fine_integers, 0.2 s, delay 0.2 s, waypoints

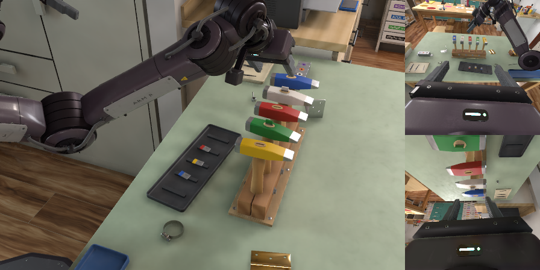R 744 -145 266, 53 32 -79, -65 75 -13, 60. L 432 141 346, 64 -67 -38, -73 -69 0, 110. Camera 366 -808 716, 24 73 -64, 94 -34 -3
74381,-14545,26640,-9205,23078,1417,5995,43179,14071,34558,21104,-9034,14136,11000

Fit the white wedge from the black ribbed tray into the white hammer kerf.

71023,-16145,29819,-8779,23699,-530,5995,43237,14092,34534,21112,-9044,14147,11000
